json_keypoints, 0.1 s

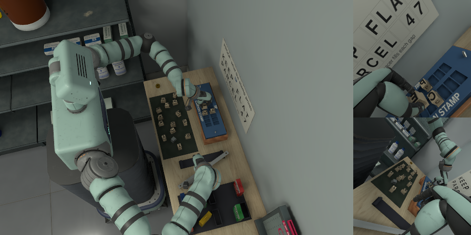R 398 -235 178, 0 0 -100, 9 100 0, 60, tips 13 -11 103, 13 88 104, 5 36 63. L 522 69 114, 0 0 -100, -100 1 0, 7, tips 13 -25 104, 14 -51 106, 6 -38 52. Base. Camera 276 -570 1321, 7 45 -89, 97 -24 -4
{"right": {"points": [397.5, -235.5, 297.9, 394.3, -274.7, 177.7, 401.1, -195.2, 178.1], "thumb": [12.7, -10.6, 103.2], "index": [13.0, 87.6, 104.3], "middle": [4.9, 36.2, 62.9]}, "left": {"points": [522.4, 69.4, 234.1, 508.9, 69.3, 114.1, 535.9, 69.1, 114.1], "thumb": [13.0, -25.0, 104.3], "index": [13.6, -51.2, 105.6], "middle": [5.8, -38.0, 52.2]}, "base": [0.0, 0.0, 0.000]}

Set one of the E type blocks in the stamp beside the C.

{"right": {"points": [397.6, -235.3, 297.9, 394.3, -274.5, 177.7, 401.2, -194.7, 178.1], "thumb": [12.6, -10.3, 103.3], "index": [13.7, 89.0, 104.3], "middle": [5.0, 36.2, 62.7]}, "left": {"points": [521.9, 69.3, 233.6, 512.2, 69.6, 113.6, 532.2, 69.5, 113.6], "thumb": [13.7, -37.5, 100.7], "index": [15.3, -39.3, 101.6], "middle": [5.8, -38.0, 52.1]}, "base": [0.0, -0.2, 0.000]}
